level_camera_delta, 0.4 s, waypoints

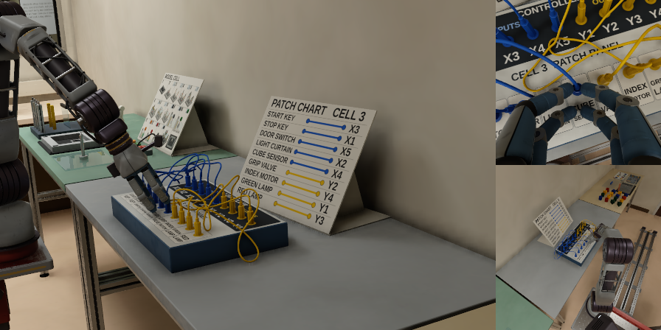R -234 427 1455, 45 89 7, 16 0 -99, 8, tips 19 -13 146, 18 11 145, -18 10 145, -18 -10 145. Base. Camera 510, -1 23 97, 100 6 0

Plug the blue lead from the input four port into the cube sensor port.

R502490500500500501517t500492501i500510501m500510501r500490501 B500501500
